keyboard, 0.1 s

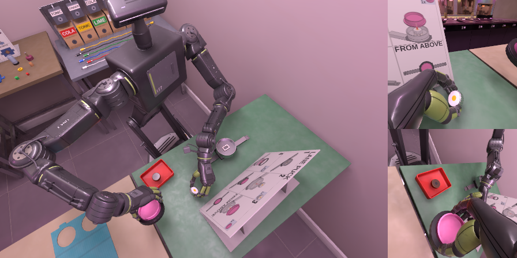R -219 731 144, 9 95 -29, 49 21 85, 73, tips 16 4 125, 21 91 126, 4 94 125, -13 90 122, -27 89 109. L -47 838 234, -49 79 -38, -51 9 85, 30, tips 15 -25 124, 24 -69 125, 6 -70 125, -9 -40 59, -21 -40 54. Base. Camera 870, -5 83 55, 100 6 0

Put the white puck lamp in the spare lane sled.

R> x15 L> r10 x14 thumb 0 -1 0 little 0 -1 -1
